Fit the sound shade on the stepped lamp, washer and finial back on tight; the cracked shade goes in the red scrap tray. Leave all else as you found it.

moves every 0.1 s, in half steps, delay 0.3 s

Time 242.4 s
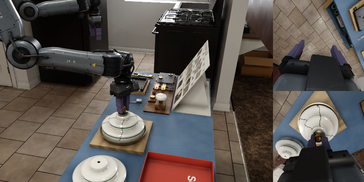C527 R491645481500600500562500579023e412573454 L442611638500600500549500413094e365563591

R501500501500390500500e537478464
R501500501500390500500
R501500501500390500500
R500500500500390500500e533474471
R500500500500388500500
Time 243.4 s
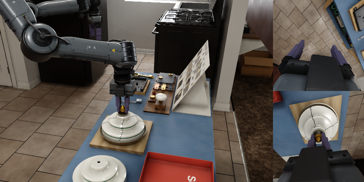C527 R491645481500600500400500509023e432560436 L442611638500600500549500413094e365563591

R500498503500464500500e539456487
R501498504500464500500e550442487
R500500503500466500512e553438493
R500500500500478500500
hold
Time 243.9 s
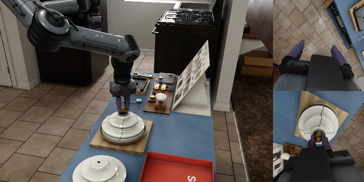C527 R491645481500600500408500462023e442549431 L442612638500600500549500413094e365563591

hold
hold
hold
hold
R500500500500550500500
R500500500500598500500
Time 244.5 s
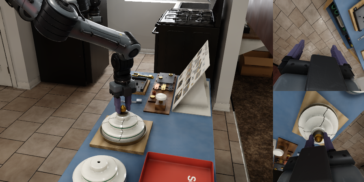C527 R491645480500600500413500450035e449541430 L442611638500600500549500413094e365563591

R499500501500614500500
R499500501500614500500
R500500500500614500500
R501500499500616500500
R500500500500616500500
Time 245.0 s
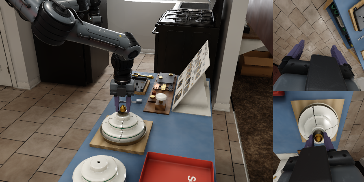C527 R491644481500600500402500518035e447544430 L442611638500600500549500413094e365563591

R500502500500614500500
R500502500500614500500
R500500500500614500500
R500500500500614500500e475526511
R500500500500616500500
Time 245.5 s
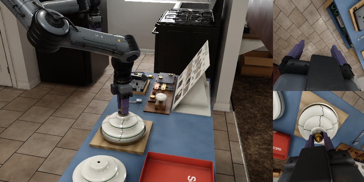C527 R491645481500600500472500596035e442550431 L442611638500600500549500413094e365563591

R499500501499614501500
R500500500499614501500
R500500500500616500500
R500500500500614500500e469530520
R500500500500614500500
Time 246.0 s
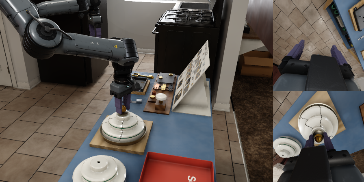C527 R491644481500600500573500568035e436556434 L442611638500600500549500413094e365563591

R500502500499614501500
R500500500497614500500
R500500500499614499500
R500500500500614500500e457528536
R500500500500614500500
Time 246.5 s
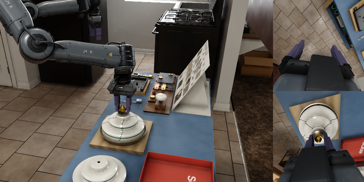C527 R491644481499600500594501465035e428563440 L442611638500600500549500413094e365563591

R500500503500614500500
R500502500499606499465
R500500500499566499500
hold
R501498499500502500500
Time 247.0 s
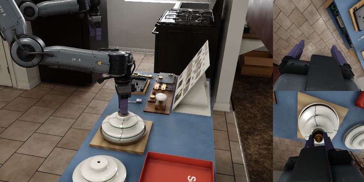C527 R491645481499600500512500401035e418570450 L442611638500600500549500413094e365563591

R501500499
hold
R500500500500492500500
R501500501500450500500
R501500501500406500500
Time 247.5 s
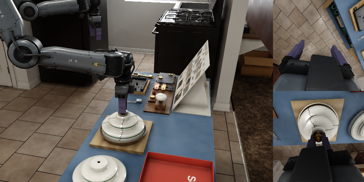C527 R491644481500600500492500400024e414572453 L442611638500600500549500413094e365563591

R501500501501388499500
R501500501501384499500
R501500501500384500500
R501500501500384500500
R501500501500384500500
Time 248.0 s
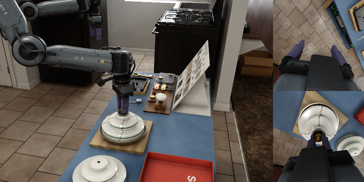C527 R491644480500600500558500419024e420569447 L442611638500600500549500413094e365563591

R501500501500384500500
R501500501500384500500
R501500501500384500500
R501500501500384500500
R500500503500384500500
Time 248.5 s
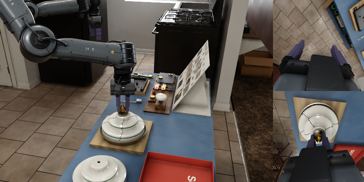C527 R491644480500600500599500515024e431561438 L442611638500600500549500413094e365563591

R500500503500384500500e521480487
R499500501500384500500
R499500501500384500500
R499500501500384500500
R499500501500384500500
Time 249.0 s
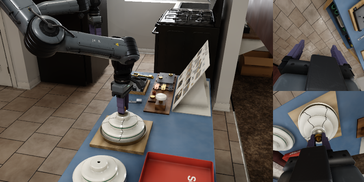C527 R491644480500600500530500595024e438554433 L442612638500600500549500413094e365563591

R500500500500386500500
R500500500500386500500
R500500500500386500500e514482498
R500500500500386500500
R500500500500386500500
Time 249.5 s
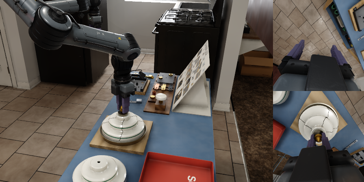C527 R491644481500600500428500570024e444547430 L442611638500600500549500413094e365563591

R500500500500384500500
R500500500500392500511
R500500500500434500500
hold
R500500500500498500500
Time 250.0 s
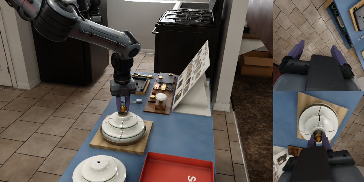C527 R491644481500600500405500468024e449541430 L442611638500600500549500413094e365563591

R500500500500500500500
hold
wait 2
R501500501500550500500
R501500501500598500500
R499502499500612500500e479526500
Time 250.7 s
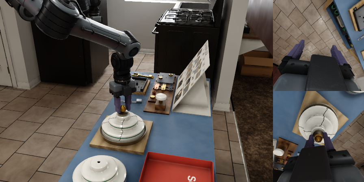C527 R491644480500600500413500450035e450540430 L442611638500600500549500413094e365563591

R499500499500614500500
R497500500500616500500
R501500501500616500500
R501500501500614500500
R500502500500614500500
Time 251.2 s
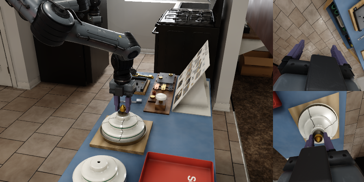C527 R491644481500600500408500539035e446544430 L442611638500600500549500413094e365563591

R501500499500616500500
R500500500500614500500e477528510
R500500500500614500500
R497502500500614500500
R500500500499614501500
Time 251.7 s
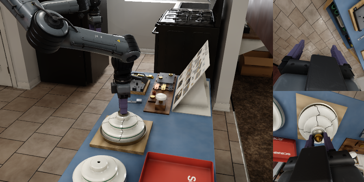C527 R491644481500600500494500600035e441550431 L442611638500600500549500413094e365563591

R501500501500614500500
R501500501500614500500
R499500499500614500500e472528523
R500500500500616500500
R499502501500616500500
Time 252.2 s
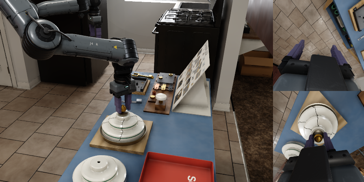C527 R491644481500600501586500551035e435557434 L442611638500600500549500413094e365563591

R500500500499614501500
R500500500499614501500
R500500500500614500500e461530535
R500500500499614499500
R500502500499614499500
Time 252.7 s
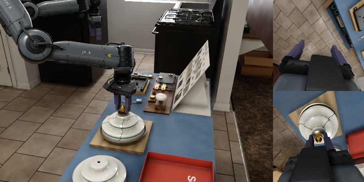C527 R491644481500600500584501445035e427564441 L442611638500600500549500413094e365563591

R500500500500606500465
R499500499500566500500
hold
hold
hold
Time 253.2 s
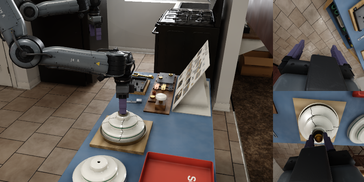C527 R490644481499600500496500400035e416571451 L442611638500600500549500413094e365563591

R500500500
R500500500500492500500
R500500500500450500500
R501500501500406500500
R501500501500388500500
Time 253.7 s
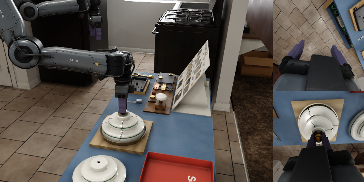C527 R491644481500600500493500400025e415572452 L442611638500600500549500413094e365563591

R500500500500386500500
R500500500500386500500
R500500500500384500500
R500500500500384500500
R500500500500384500500
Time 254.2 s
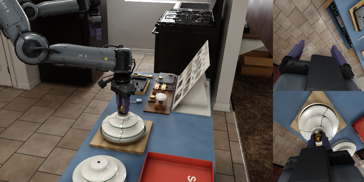C527 R491644481500600500575500433025e423567444 L442611638500600500549500413094e365563591

R500500500500384500500
R500500500500386500500
R500500500500386500500
R500500500500386500500e521478487
R501500501500386500500
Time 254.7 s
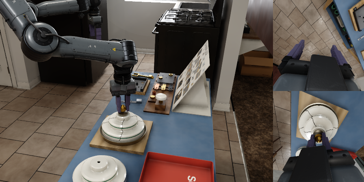C527 R491644481500600500593500538025e433559436 L442611638500600500549500413094e365563591

R501500501500384500500
R501500501500384500500
R500500500500386500500
R500500500500386500500
R501500501500386500500e514482495
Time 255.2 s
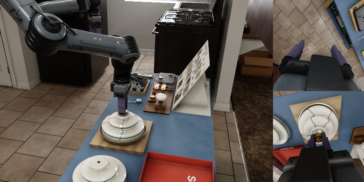C527 R491644480500600500508500600025e440552432 L442611638500600500549500413094e365563591

R501500501500384500500
R501500501500384500500
R501500501500386500500
R501500501500386500500
R500500500500386500500
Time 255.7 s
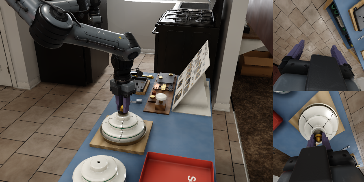C527 R491644480500600500414500552025e445546430 L442611638500600500549500413094e365563591

R500500500500392500511
R500500500500434500500
R500500500500478500500
hold
hold
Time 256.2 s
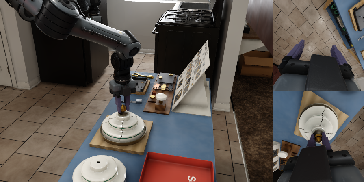C527 R491644480500600500411500454025e450540430 L442611638500600500549500413094e365563591

hold
R499500501500550500500
R499500501500598500500e482524500
R500500500500614500500
R501502499500614500500
R501500501500614500500
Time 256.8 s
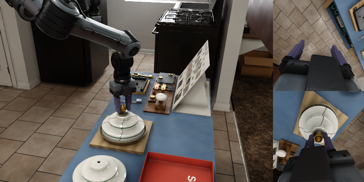C527 R491644481500600500407500464036e450540430 L442611638500600500549500413094e365563591

R499500501500616500500
R499500499500616500500
R500500500500614500500
R501500501500614500500e477526507
R500502500500614500500
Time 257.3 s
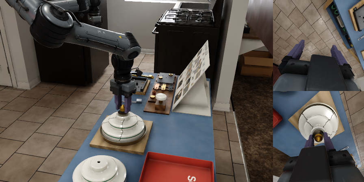C527 R491644481500600500426500567036e445546430 L442611638500600500549500413094e365563591

R499502499500614500500
R500500500500614500500
R500500500500614500500
R500500500499614501500
R500500500499616501500e473528521
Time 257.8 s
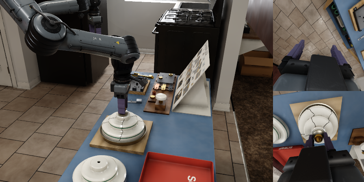C527 R491644481500600501526500596036e439553432 L442611638500600500549500413094e365563591

R501500501499616499500
R497502500500614500500
R500500500500614500500
R503500500500614500500
R501500501500614500500e466528533
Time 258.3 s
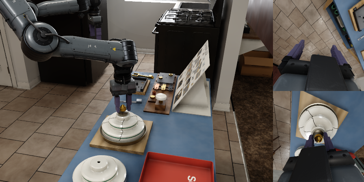C527 R491644481500600500598500519036e432560436 L442611638500600500549500413094e365563591

R500500500500614500500
R497500500500614500500
R500500500500614500500
R500500500499606501464
R500500500499566501500
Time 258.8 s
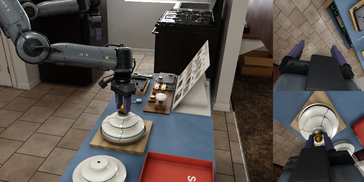C527 R491644481500600501562501421036e423567444 L442611638500600500549500413094e365563591

R500500500499522499500
R501500499
hold
hold
R500500500500490500500
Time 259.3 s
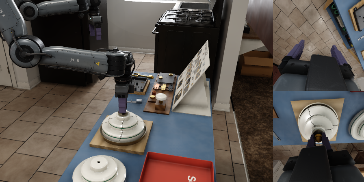C527 R491644481500600500492500400025e416571451 L442611638500600500549500413094e365563591

R501500501500450500500
R501500501500408500500
R501500501500388500500
R501500501501384499500
R501500501501384499500
